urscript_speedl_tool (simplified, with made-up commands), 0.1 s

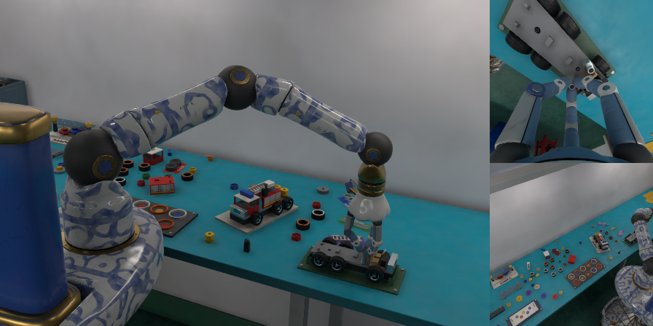R 299 673 1115, 4 100 4, 98 -3 -18, 7, tips 0 -10 147, 10 6 146, -10 6 147. Base. Camera 757, 1 39 92, 100 -2 0

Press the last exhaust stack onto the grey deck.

speedl(in_tool([0.000, 0.000, 0.000, 0.00, 0.00, 0.00]), a=5)
rq_move(255)
set_thumb([0.000, 0.000, 0.000])
set_index([0.000, 0.000, 0.000])
set_middle([0.000, 0.000, 0.000])
set_base([0.000, 0.000, 0.00])
